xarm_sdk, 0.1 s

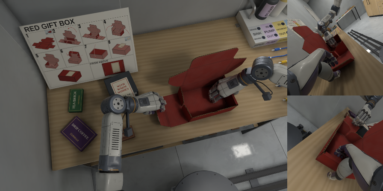R 508 -91 20, 1 -8 -100, -5 100 -8, 66, tips 15 6 125, 21 88 125, 4 87 125, -12 88 122, -27 90 109. L 504 219 65, 1 -33 -94, -4 94 -33, 20, tips 15 -27 124, 21 -63 125, 4 -63 125, -12 -63 122, -28 -65 109. Base. Camera 251 338 921, 36 -9 -93, -23 -97 0
right.set_servo_cartesian([508.4, -90.8, 20.4, -175.5, 0.2, -177.2])
right.set_gripper_position(587)
right.move_thumb(14.9, 6.3, 124.6)
right.move_index(20.7, 87.7, 125.4)
right.move_middle(4.2, 87.4, 125.1)
right.move_ring(-12.4, 88.0, 121.8)
right.move_little(-27.3, 90.0, 108.9)
left.set_servo_cartesian([503.7, 218.8, 65.0, -160.5, -0.3, -177.5])
left.set_gripper_position(181)
left.move_thumb(15.1, -27.2, 124.0)
left.move_index(20.8, -62.6, 125.4)
left.move_middle(3.8, -62.7, 125.4)
left.move_ring(-12.3, -63.2, 121.5)
left.move_little(-27.9, -65.4, 109.1)
base.move(0.0, 0.0, 0.0)

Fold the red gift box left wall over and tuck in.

right.set_servo_cartesian([508.3, -92.2, 9.0, -174.0, -0.3, -177.4])
right.set_gripper_position(629)
right.move_thumb(15.0, 6.4, 124.6)
right.move_index(20.6, 91.3, 125.2)
right.move_middle(3.0, 93.2, 126.1)
right.move_ring(-12.3, 88.5, 121.9)
right.move_little(-27.3, 90.1, 109.1)
left.set_servo_cartesian([505.9, 212.9, 54.9, -160.5, -0.3, -177.4])
left.set_gripper_position(123)
left.move_thumb(15.0, -30.1, 124.0)
left.move_index(20.9, -57.7, 125.4)
left.move_middle(3.8, -57.7, 125.4)
left.move_ring(-12.3, -58.2, 121.5)
left.move_little(-28.0, -60.4, 109.1)
